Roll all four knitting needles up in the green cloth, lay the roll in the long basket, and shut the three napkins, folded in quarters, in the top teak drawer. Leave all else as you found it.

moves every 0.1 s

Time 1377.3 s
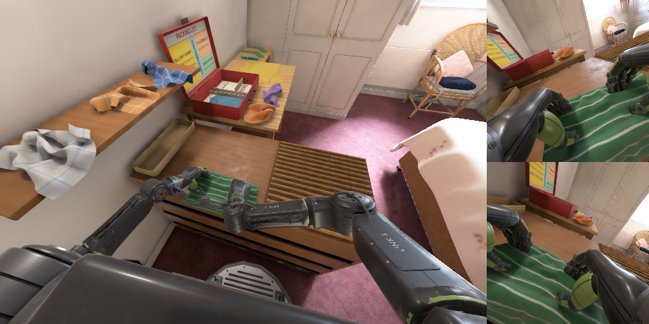C550 R488651336478591534530473591040t517519624i521574626m504574625r488575622l473577610e565595290 L458651346538591515470527409040t515481624i521426625m504426625r488425621l472423609e397613251 E512550

R507502515t498499501e501495504 L505499513
R507502514 L506499513
R507503513t497500500 L505499513r499500500
R507503514 L504499513501500500500
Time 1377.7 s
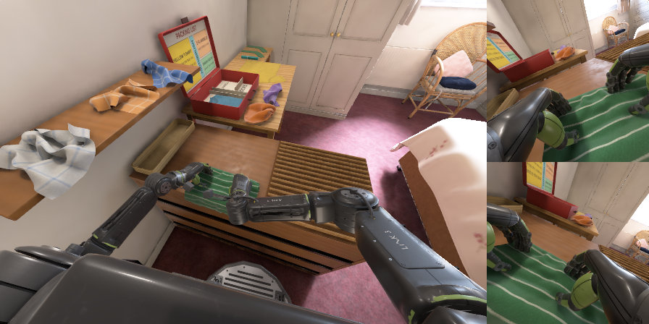C550 R490650341478591534530473591041t517518625i521574626m504574625r488575622l473577610e566593291 L460650352538591515470527409040t515481624i521426625m504426625r488425622l472423609e399614256 E512550

R507503514 L504500512
R507503514t496501500 L505499512
R507503514 L505499513
R507503515t496502499 L505499514
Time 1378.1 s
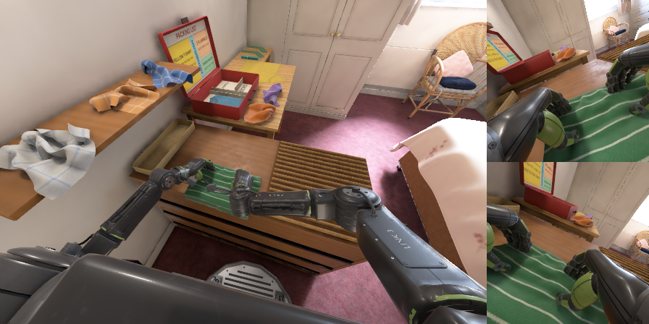C550 R491650346478591534530473592041t516518625i521574626m504574625r488575622l473577610e567592291 L462650356538591515470528409040t515481624i521426625m504426625r487425622l472423609e402615261 E512550

R508503515e499495503 L505500513r500500499
R507502514t496501499 L505499513
R506502513 L505499512
R506502511 L504499510
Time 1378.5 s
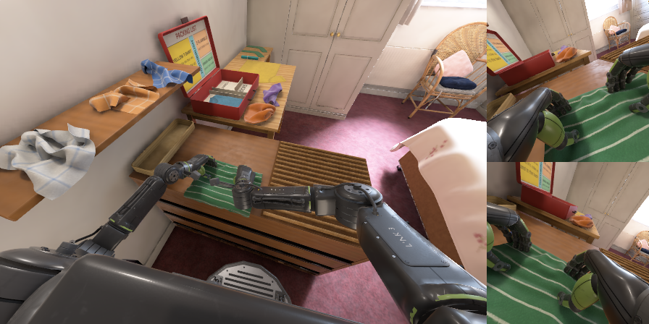C550 R493651352478591534530473591039t514520624i521574626m504574625r488575622l473577610e567590292 L464651363538591515469528409040t515481624i521426625m504426625r487425621l472423609e404615266 E512550

R506502509 L503499508
R504502507t498500501 L503499506
R503502505t499500501 L502499503r500500501
L501499501
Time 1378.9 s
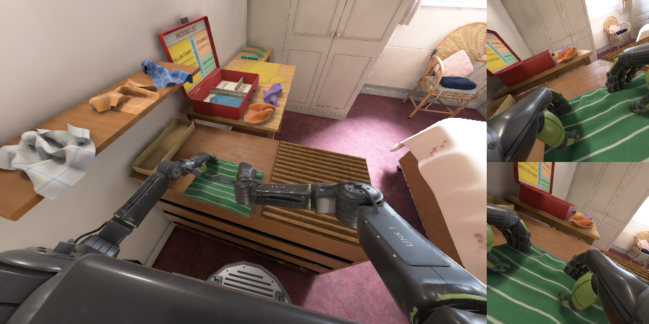C550 R494650355479591534530473591040t514520624i521574626m504574625r488575622l473577610e567590292 L465651365538591515470528409040t515481624i521426625m504426625r487425621l472423609e406615269 E512550

hold
hold
R502502500t500499500
hold
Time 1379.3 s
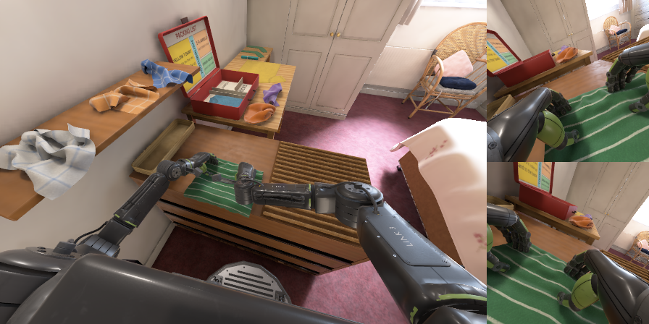C550 R494650355479591534530473591040t514520625i521574626m504574625r488575622l473577610e567590292 L465651366538591515470528409040t515481624i521426625m504426625r487425622l472423609e406615269 E512550

hold
L501500500
Lr500499500
Rt500499500
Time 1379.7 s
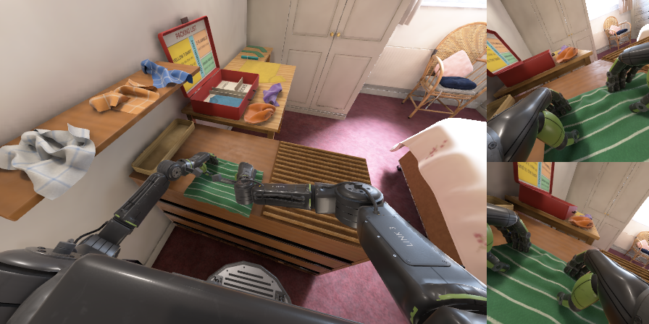C550 R494650355479591534530473591040t514519624i521574626m504574625r488575622l473577610e567590292 L465651366538591515470528409040t515481624i521426625m504426625r487425622l472423609e406616269 E512550

hold
hold
hold
Rt500499500 Lt500499500
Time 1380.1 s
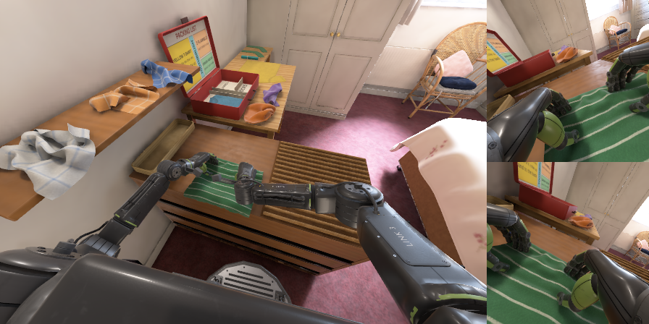C550 R494650355479591534530473591040t515519624i521574626m504574625r488575622l473577610e567590292 L465651366538591515470528409040t515481624i521426625m504426625r487425622l472423609e406616269 E512550

hold
hold
R500502497t501500501 L499499496
R499502494 L498499493
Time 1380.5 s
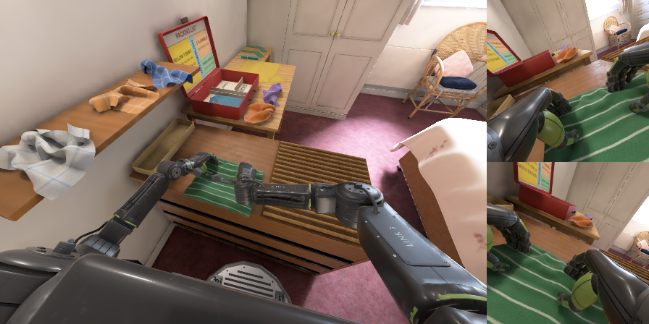C550 R494650355479591534530472591039t515520624i521574626m504574625r488575622l473577610e567590292 L465651365538591515470528409039t515480624i521426625m504426625r487425622l472423609e406615268 E512550

R498502492 L498499492t500501500
R498501491t500495501i500501500m500501500r500501500l500501500 L499498493t500502500i500499500m500499500l500499500
R499497493t500493501 L499495495
R500493495t499491500i500502500m500502500r500502500l500502500 L500491497t500503500i500498500m500498500r500499500l500499500
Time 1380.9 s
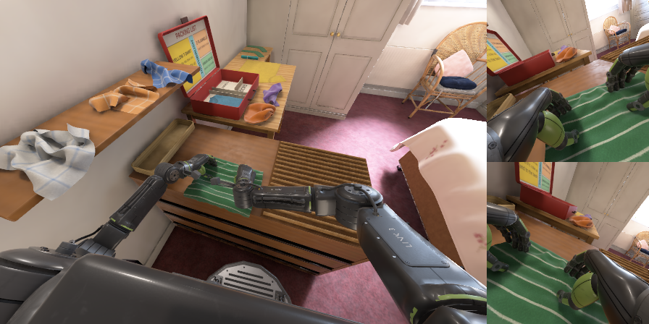C550 R494650352479591535530472591039t516521625i521575626m504575625r488575622l473578610e567591292 L464650362538591515470528409041t515481624i521425625m504425626r487425622l472422609e404615266 E512550

R500489497t499492500e501493504 L500488497l500499500
R500487497t500497500i500502500m500502500r500503500l500502500 L500487496t500502500i500498500m500498500r500497500l500498500
R500489494500500499500t500501500r500502500 L498489493501500501500i500498500r500498500
R500492489501501499500t500500499i500503500m500503500r500503500l500503500 L497491489503499500500t500502500i500497500m500498500r500497500l500497500
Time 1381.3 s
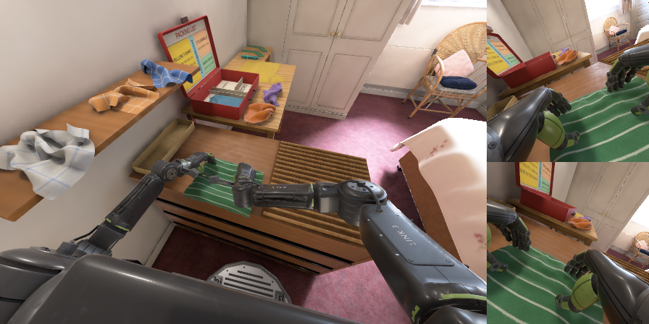C550 R494646351479592535530472591048t515514625i521577626m504577625r488578622l473580610e568588293 L463646361537591516470528409045t515483624i521423625m504423626r487422622l472420609e402614265 E512550

R500494482502501498500 L494494483505499500500i500498500m500498500l500498500
R501495476502501497500t500498500i500503500m500503500r500503500l500503500 L492494478506499501500t500503500i500498500m500497500r500497500l500498500
R501496471502501496500e499502499 L489494474508499501500e492498465
R501496469503501495500t500497500i500503500m500502500r500503500l500502500 L488495471509499500500t500503500i500497500m500498500r500498500l500497500
